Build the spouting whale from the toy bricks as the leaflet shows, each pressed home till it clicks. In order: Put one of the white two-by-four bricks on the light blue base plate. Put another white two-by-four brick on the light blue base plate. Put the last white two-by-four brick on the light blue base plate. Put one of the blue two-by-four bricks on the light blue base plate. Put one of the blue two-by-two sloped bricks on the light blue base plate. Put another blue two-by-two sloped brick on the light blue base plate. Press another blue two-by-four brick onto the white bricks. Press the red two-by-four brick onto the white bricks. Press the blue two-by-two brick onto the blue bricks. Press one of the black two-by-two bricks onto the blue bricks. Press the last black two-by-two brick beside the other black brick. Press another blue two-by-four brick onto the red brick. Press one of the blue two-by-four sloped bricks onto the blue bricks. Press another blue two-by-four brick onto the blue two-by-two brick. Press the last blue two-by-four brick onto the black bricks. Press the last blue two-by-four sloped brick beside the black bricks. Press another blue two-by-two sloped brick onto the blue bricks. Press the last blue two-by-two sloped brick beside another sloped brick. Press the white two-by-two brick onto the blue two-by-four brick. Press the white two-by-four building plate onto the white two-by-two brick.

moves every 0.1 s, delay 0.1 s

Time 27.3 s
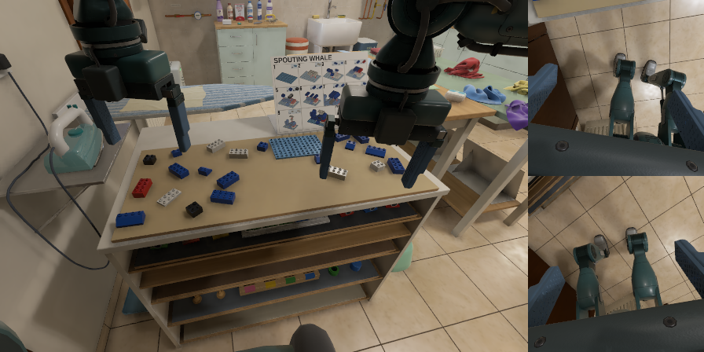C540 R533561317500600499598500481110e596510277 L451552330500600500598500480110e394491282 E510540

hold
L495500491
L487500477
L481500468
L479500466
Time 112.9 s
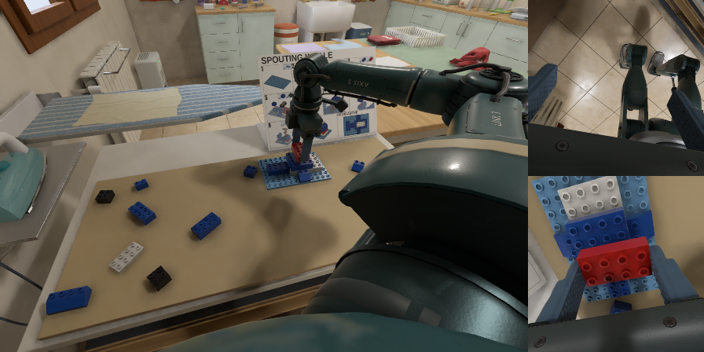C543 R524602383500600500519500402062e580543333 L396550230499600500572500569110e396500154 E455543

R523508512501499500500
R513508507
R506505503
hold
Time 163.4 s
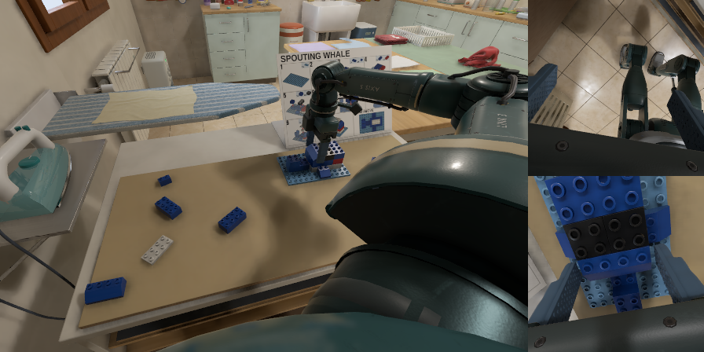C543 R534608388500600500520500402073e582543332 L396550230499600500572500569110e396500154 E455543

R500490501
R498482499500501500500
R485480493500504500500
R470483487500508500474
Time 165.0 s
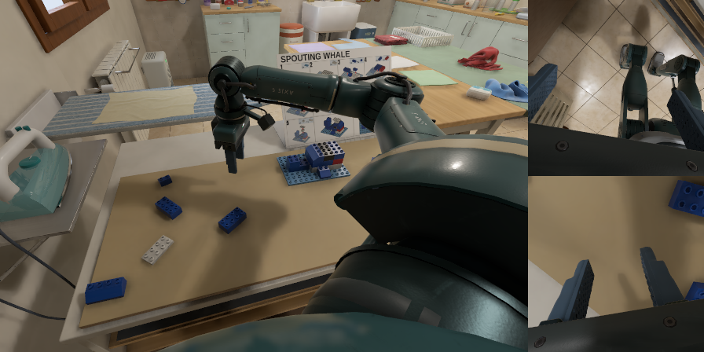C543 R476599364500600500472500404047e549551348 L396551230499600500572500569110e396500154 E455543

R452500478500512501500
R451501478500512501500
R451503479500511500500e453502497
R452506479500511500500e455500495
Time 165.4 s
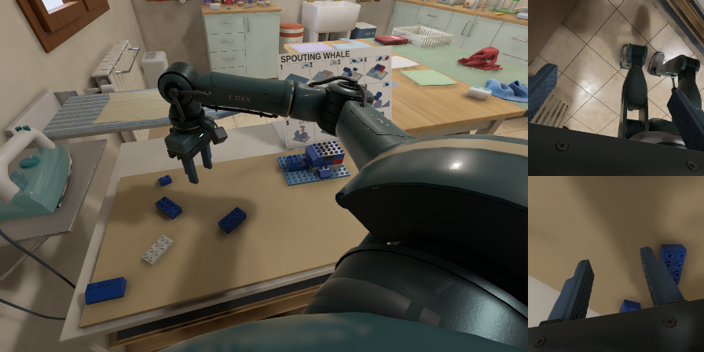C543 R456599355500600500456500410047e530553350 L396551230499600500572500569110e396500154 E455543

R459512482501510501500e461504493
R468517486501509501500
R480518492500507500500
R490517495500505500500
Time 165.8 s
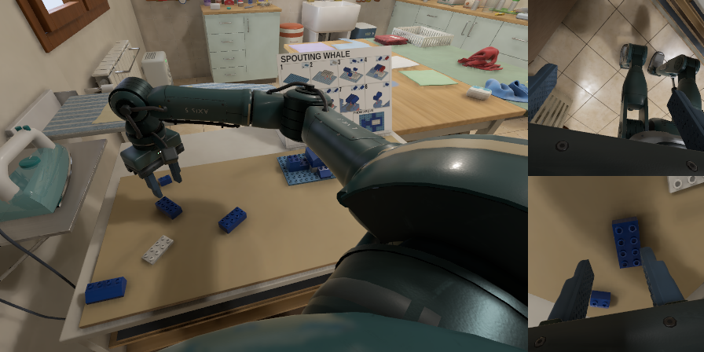C543 R438604348500600500443500418047e513555347 L396550230499600500572500569110e396500154 E455543

R496511498
R499504500
hold
hold
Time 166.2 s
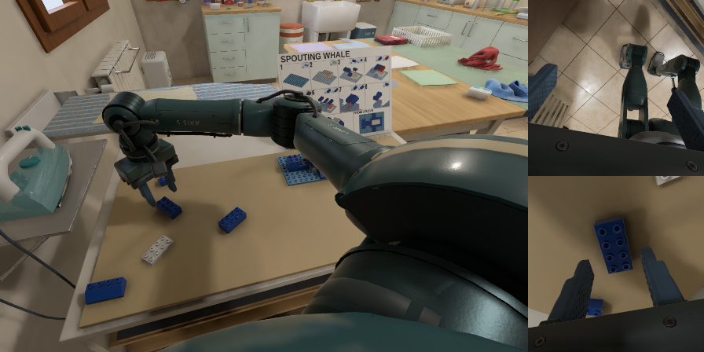C543 R435609347500600500440500420047e510557346 L396551230499600500572500569110e396500154 E455543

hold
R500510501500500500497
R500519502500500500497
R500523502
R500519501500500500495
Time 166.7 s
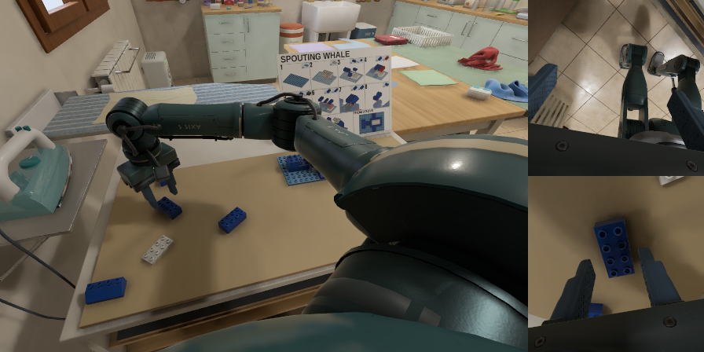C543 R435613347500600500440500420044e510559346 L396551230499600500572500569110e396500154 E455543

R500515500
R500510500
R500505500
hold
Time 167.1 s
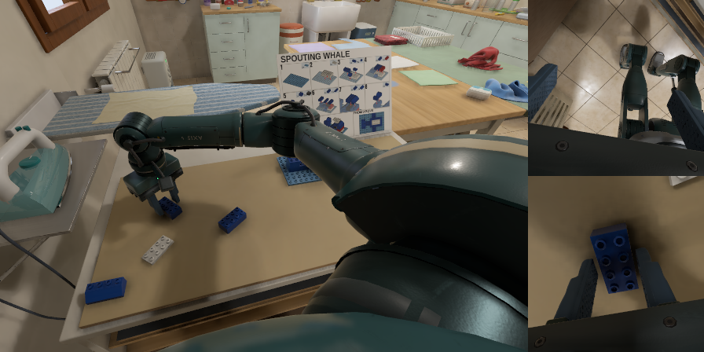C543 R435619347500600500440500420039e510561345 L396551230499600500572500569110e396500154 E455543

hold
R500500500500500500480
hold
hold
hold
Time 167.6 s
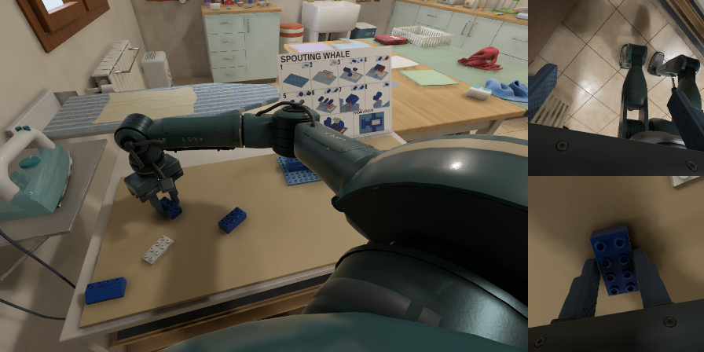C543 R435620347500600500440500420031e510561345 L396551230499600500572500569110e396500154 E455543

hold
hold
R500495500
R500485500
R503474501500501501500
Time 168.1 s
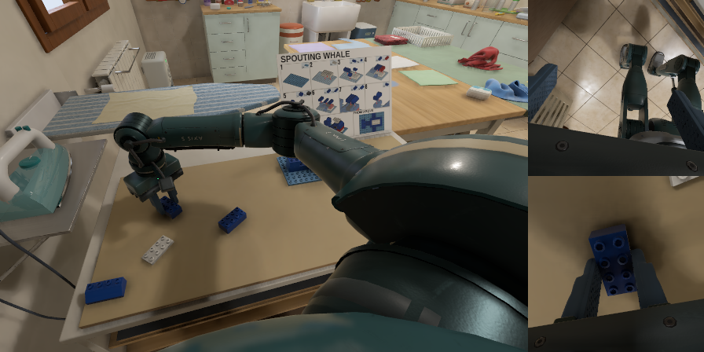C543 R435618347500600500440500420030e510561345 L396551230499600500572500569110e396500154 E455543

R508466504500505501500
R519465509500508500500
R531469515499510499500
R541477519499511499500
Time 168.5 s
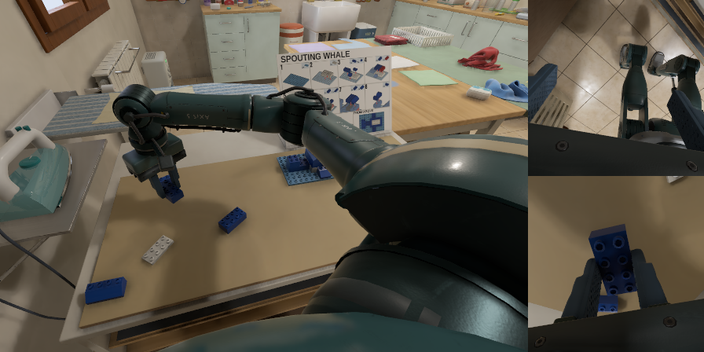C543 R441605350499600501434500425030e514556347 L396551230499600500572500569110e396500154 E455543

R546484521500511500500
R547490522500511500500
R547494522499511500500
R548496523499511500500
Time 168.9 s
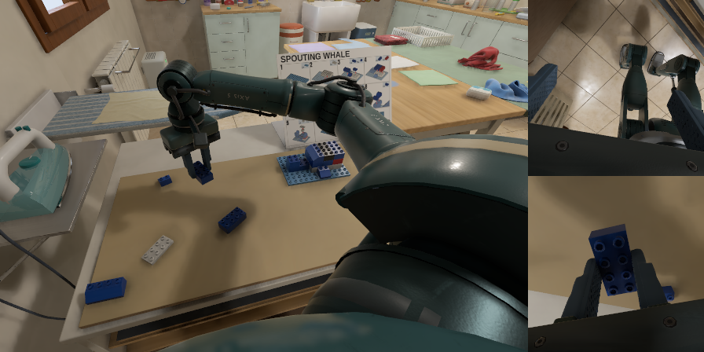C543 R460598359499600500422500437030e532553350 L396551230499600500572500569110e396500154 E455543

R548498523500511500500
R548499523500512499500
R548500522500512499500
R548500523500511500500
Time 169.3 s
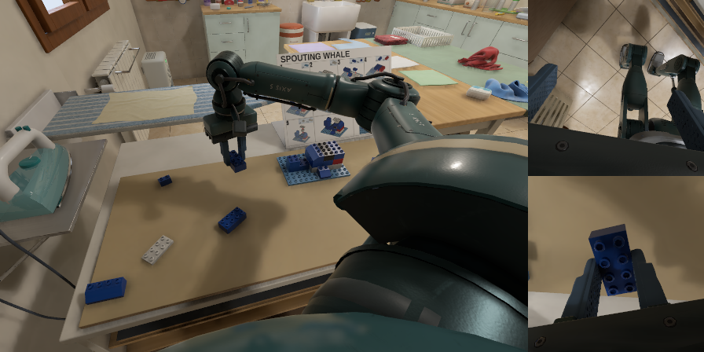C543 R480597368500600500413500451030e550551348 L396551230499600500572500569110e396500154 E455543

R548500523500511500500
R548500523500511500500
R548500523500511500500
R545501521500510500500
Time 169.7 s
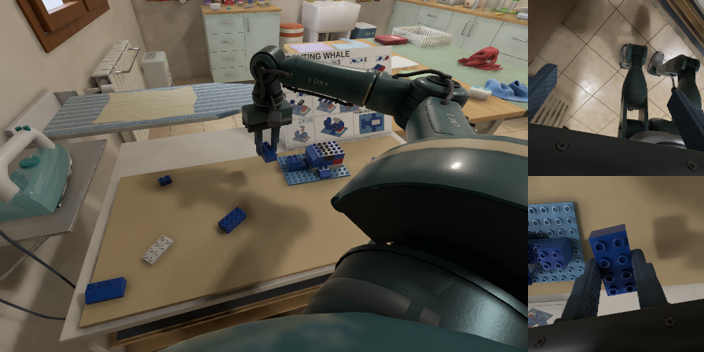C543 R501597377500600500406500466030e565548342 L396551230499600500572500569110e396500154 E455543

R539502519500509500500
R530505515500507499500
R521508510500506499500
R512508506
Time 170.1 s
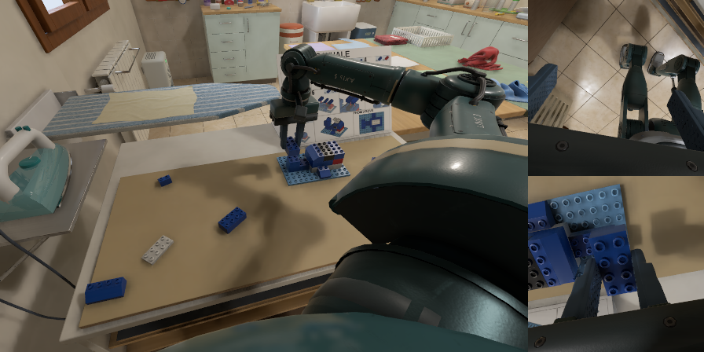C543 R516599384500600500403500477030e574546338 L396551230499600500572500569110e396500154 E455543

R505504502500502500500
hold
R500500500
hold
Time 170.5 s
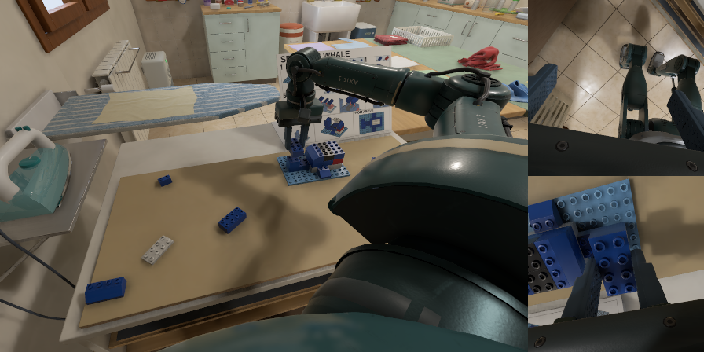C543 R518600385500600500402500480030e575546337 L396551230499600500572500569110e396500154 E455543

R500504500
R500511500
R500515501
R500514501
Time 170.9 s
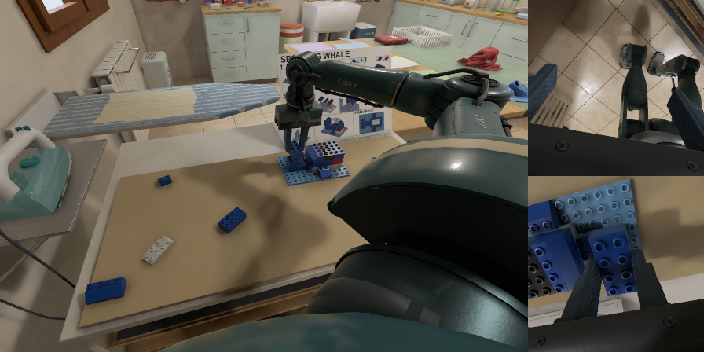C543 R518603385500600500402500480030e575546337 L396551230499600500572500569110e396500154 E455543

R500510500
R500507500
R500508500
R500511500
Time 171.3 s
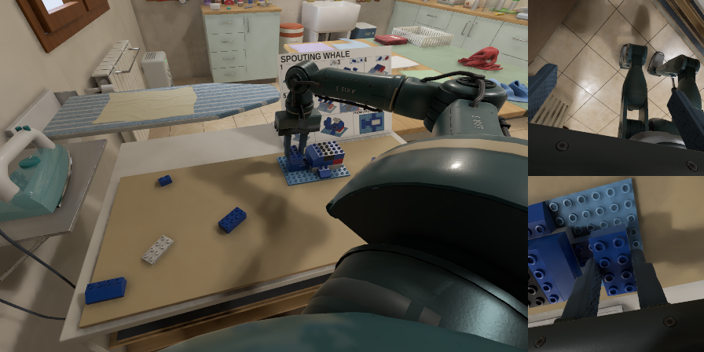C543 R518607385500600500402500480030e575547337 L396551230499600500572500569110e396500154 E455543

R500512500
hold
hold
R500505500
R500501500500499500511
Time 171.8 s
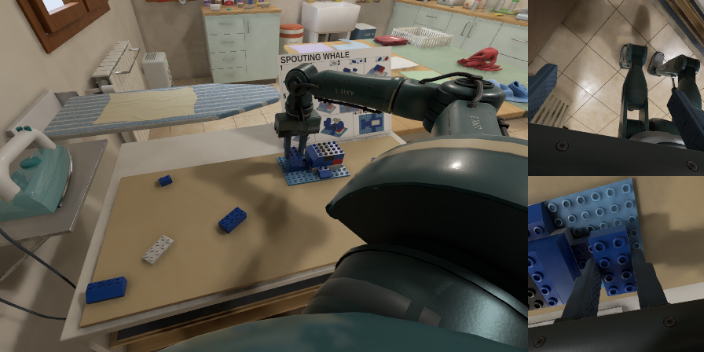C543 R518608386500600500402500480030e575547337 L396551230499600500572500569110e396500155 E455543

R500500500
hold
hold
R500498500
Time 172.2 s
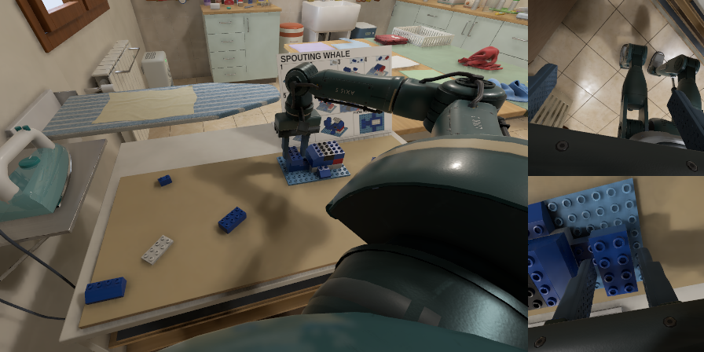C543 R518608385500600500402500479041e575547337 L396551230499600500572500569110e396500154 E455543

R500490500
R498481497
R489479486500495500500
R479483474500490500538
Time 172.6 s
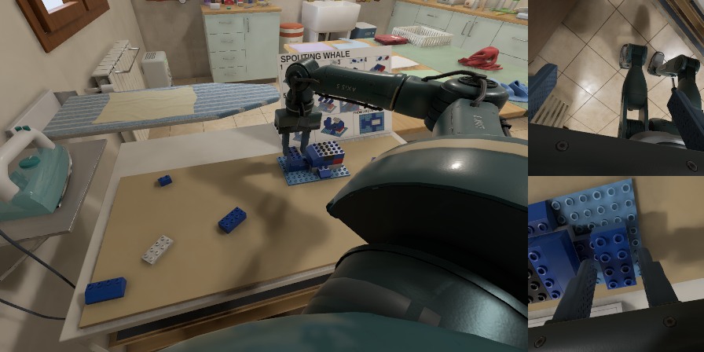C543 R518604385500600500402500479041e575546337 L396551230499600500572500569110e396500154 E455543

R471490465500487500500
R467496460500486500500e493500505
R465499458499485500500e487501508
R465500457499485500500
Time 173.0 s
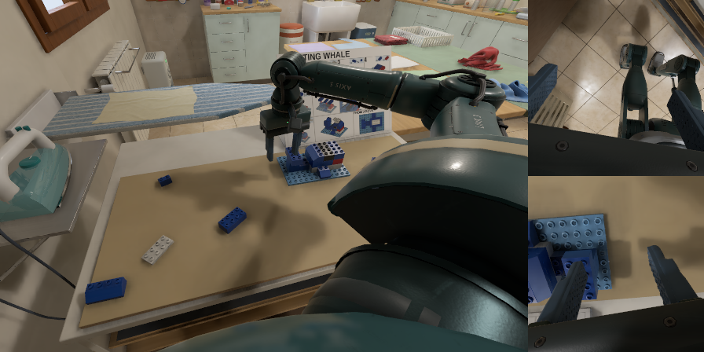C543 R507599372500600501407500463065e574546338 L396551230499600500572500569110e396500154 E455543

R465501457499485500500
R466501458500485500500
R466502458500485500500
R466504459500486500500
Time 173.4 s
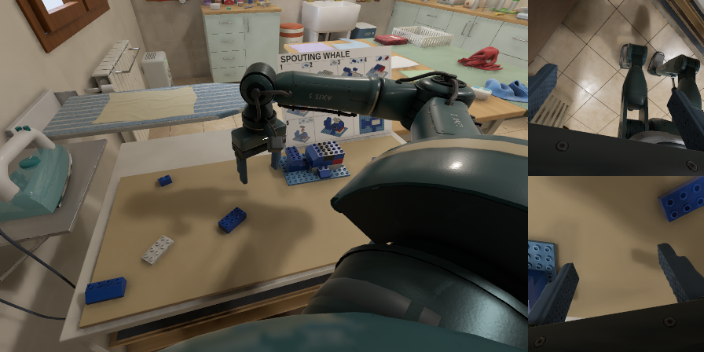C543 R492599354500600500417500444079e566548342 L396551230499600500572500569110e396500154 E455543

R470509463500487500500
R476514470499489500500
R485517481499491500500
R492517490500494500500
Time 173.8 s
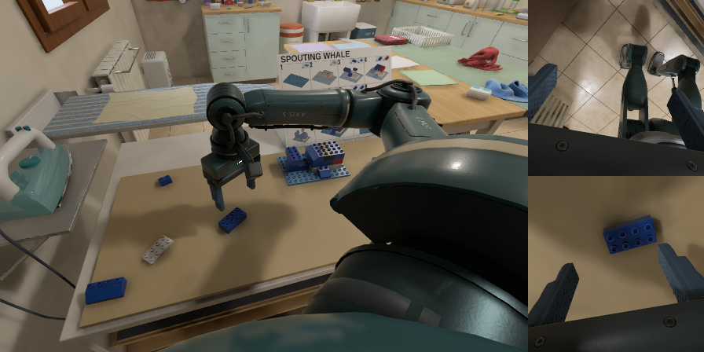C543 R479603339500600500430500429079e554553346 L396551230499600500572500569110e396500154 E455543

R497511497
R499504499
hold
hold
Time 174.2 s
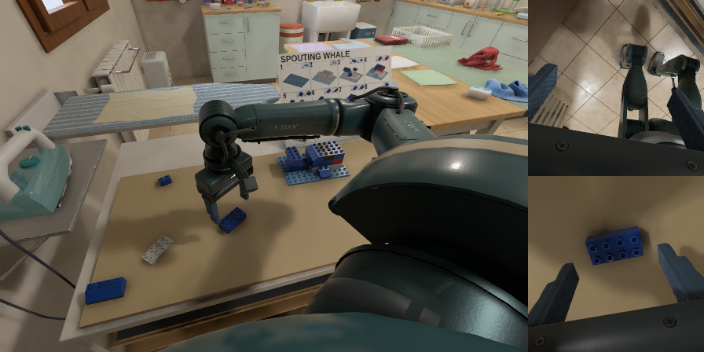C543 R477608336500600500434500425079e551555347 L396551230499600500572500569110e396500154 E455543

R500511502500500500497
R499522504500500500497
R499525503
R500521501500500500495
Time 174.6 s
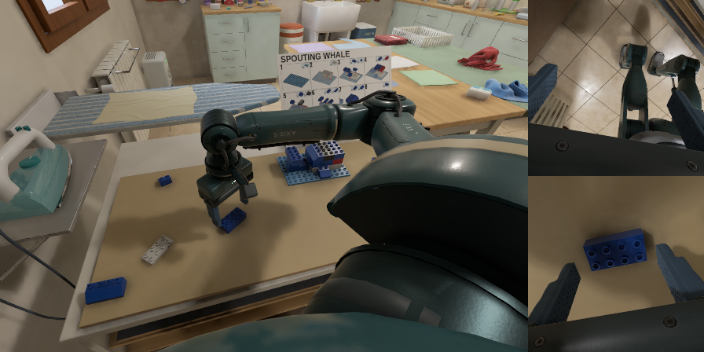C543 R477613337500600500433500425076e551557346 L396551230499600500572500569110e396500154 E455543

R500515500
R500510500e500500500
hold
R500501501
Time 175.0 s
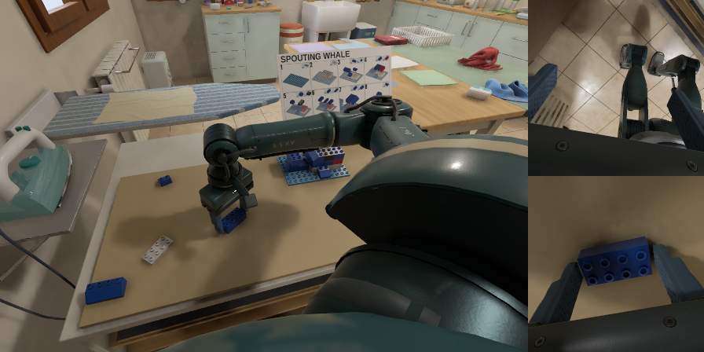C543 R477619337500600500434500425071e551559346 L396551230499600500572500569110e396500154 E455543

hold
R500500500500500500480
hold
hold
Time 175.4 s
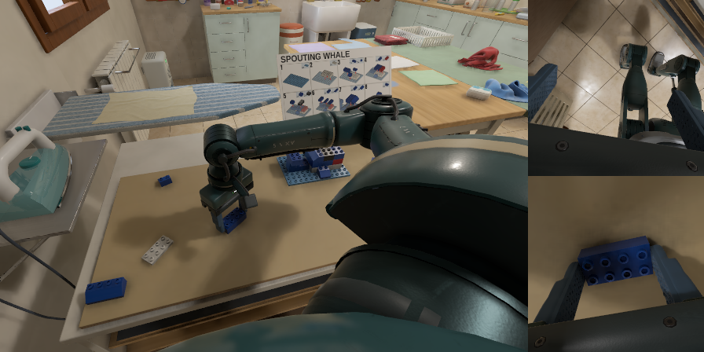C543 R477619337500600500433500425063e551559346 L396551230499600500572500569110e396500154 E455543

hold
R500495500
R500485500
R503473502500497500500
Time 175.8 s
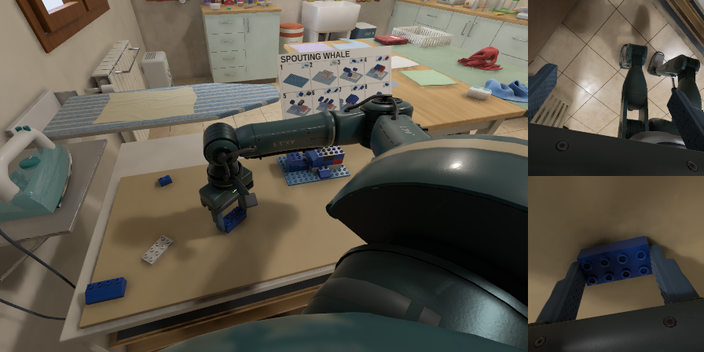C543 R477618337500600500434500425062e551558346 L396551230499600500572500569110e396500154 E455543

R508464506500492500500
R517463514499488500500
R528468523499485500500
R536476531500484500500
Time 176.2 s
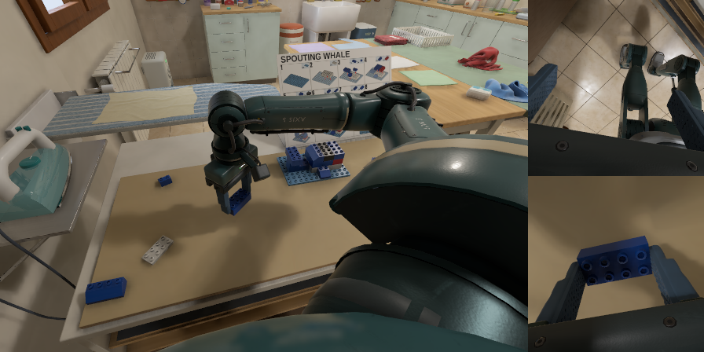C543 R482604341500600500444500417062e555553346 L396551230499600500572500569110e396500154 E455543

R540484534500484500500
R542489535500484500500
R543494536500484500500
R543497536501484500500
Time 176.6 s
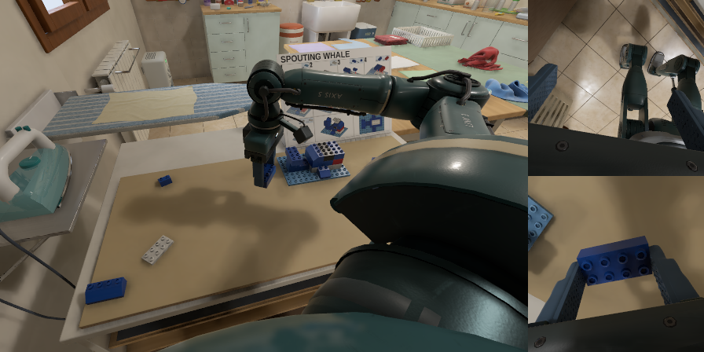C543 R499597355499600500464499407062e571547340 L396551230499600500572500569110e396500154 E455543

R542499536501484499500
R542499536501483499500
R543500536500483500500
R543500536500484500500
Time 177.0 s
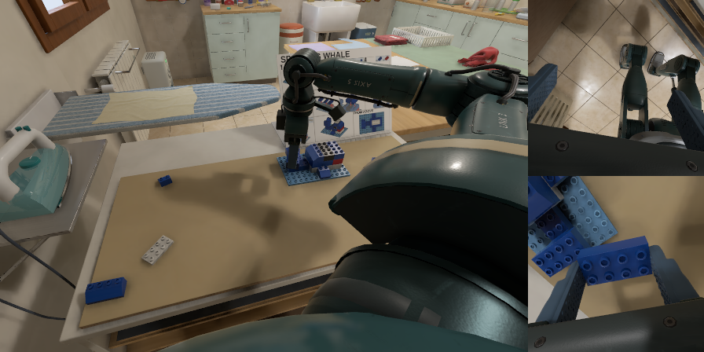C543 R517597370500600500487500401062e581543333 L396551230499600500572500569110e396500154 E455543

R542500536501484500500
R540501534501484500500
R536502530501486499500
R528505523500489499500
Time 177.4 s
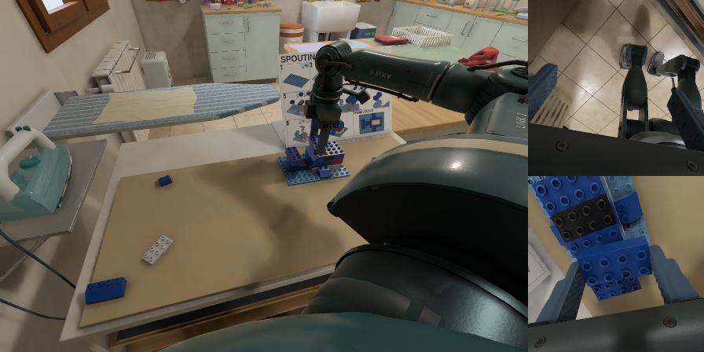C543 R534597384499600500510500400062e585541329 L396551230499600500572500569110e396500154 E455543

R518508516500491500500
R510508509501494500500
hold
R501501500
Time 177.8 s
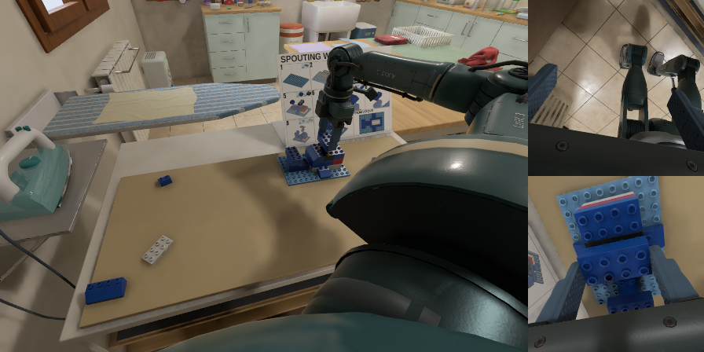C543 R541600390500600500521500402062e585541329 L396551230499600500572500569110e396500154 E455543

hold
hold
R499504500499501500500
R498508500
R498509500
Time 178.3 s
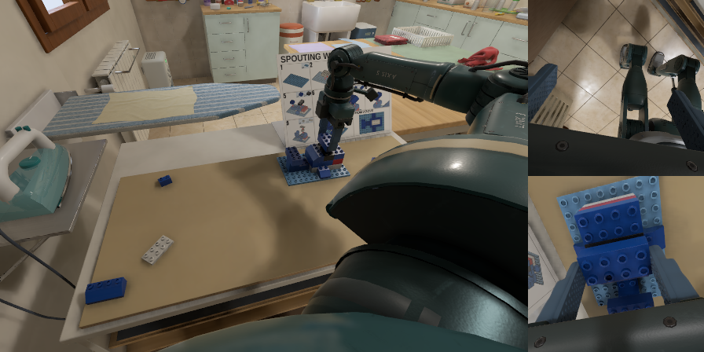C543 R541600390500600500520500402062e585541329 L396551230499600500572500569110e396500154 E455543

R500506500
hold
hold
hold
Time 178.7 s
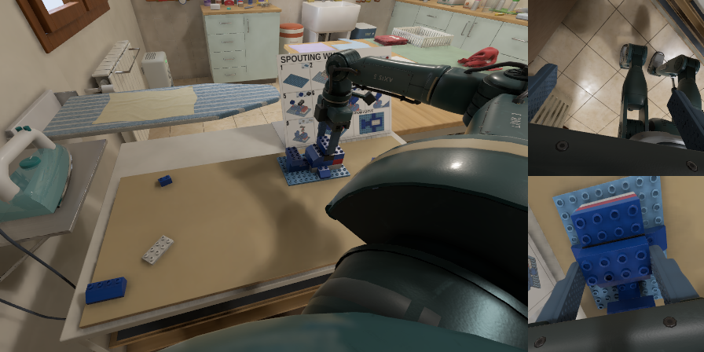C543 R541602390500600499520499402062e585541329 L396551230499600500572500569110e396500154 E455543

R501502499
R502502498
R501502499
hold
R500502500
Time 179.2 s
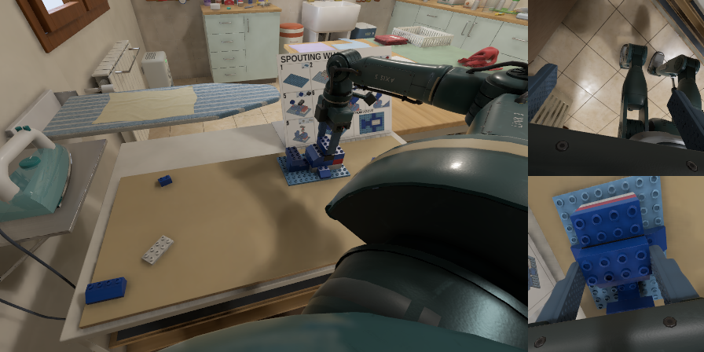C543 R541602390500600500520500402062e585541329 L396551230499600500572500569110e396500154 E455543

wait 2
R500506500
R500510500
R501515500
R501520500
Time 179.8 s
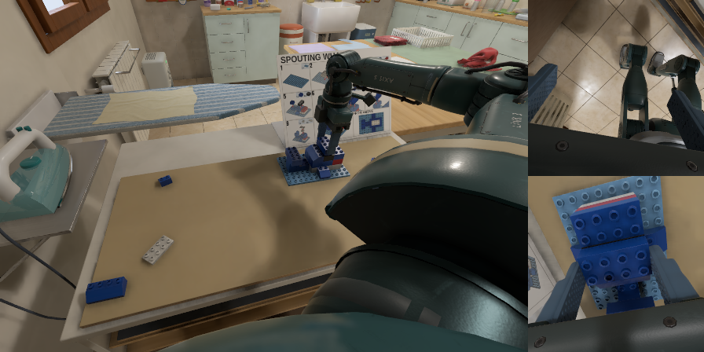C543 R541603391500600500520500402062e585541330 L396551230499600500572500569110e396500155 E455543

R501518500
hold
hold
R500509500
R500502500499500499511
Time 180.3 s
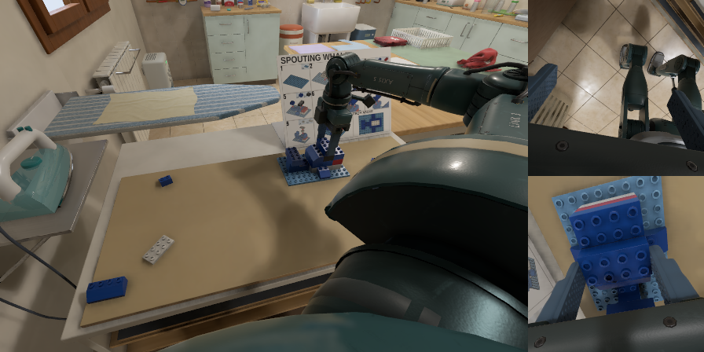C543 R541604391500600500520501402062e585541330 L396551230500600500572500569110e396500155 E455543

R500500500
hold
hold
R500498500
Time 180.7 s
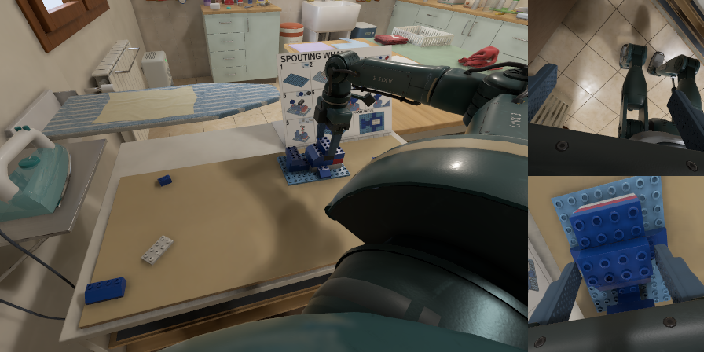C543 R541603390500600500520499402073e585541329 L396551230499600500572500569110e396500154 E455543

R500490500
R498481498500502501500
R487479489500506501500
R474484479500510500506
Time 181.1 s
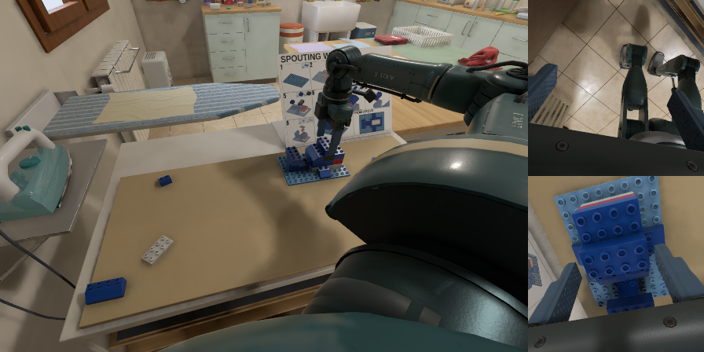C543 R541599390500600500519500402073e585541329 L396551230499600500572500569110e396500154 E455543

R463491471500513500500
R458496467500515500500
R457499466500516500500
R457500466499516500500
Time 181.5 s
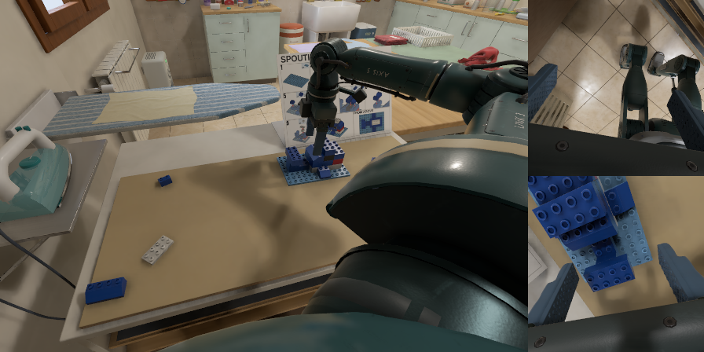C543 R527595379500600500502500400079e584541330 L396551230499600500572500569110e396500154 E455543

R457500466499515500500
R457500466499515500500e480506515 Le500500501
R457500466500515500500
R457499467500516500500
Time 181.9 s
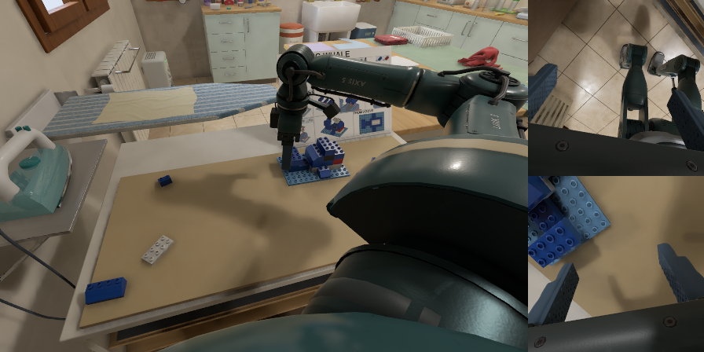C543 R509595365500600500479500402079e577544335 L396551230499600500572500569110e396500154 E455543

R457501466499516500500
R457501466499516501500
R457500465500515501500
R457500466500515500500
